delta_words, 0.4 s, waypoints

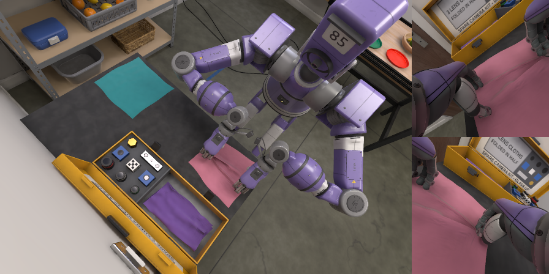R 204 848 314, -1 100 0, -66 -1 -75, 0, tips 17 47 119, 21 58 124, 4 55 123, -12 54 121. L 332 848 202, -1 100 -1, 66 1 75, 51, tips 16 -10 124, 21 -75 125, 4 -77 125, -12 -64 122. Base. Camera 1663, 19 89 41, 98 -21 0

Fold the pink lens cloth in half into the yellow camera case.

R right 1 down 4 away 2 tipaway 1t501518492i498482492m500492497r500498500 L right 1 down 4 away 1 tipright 1 close 51t502459491i499526494m500518497r500502500 B500500500
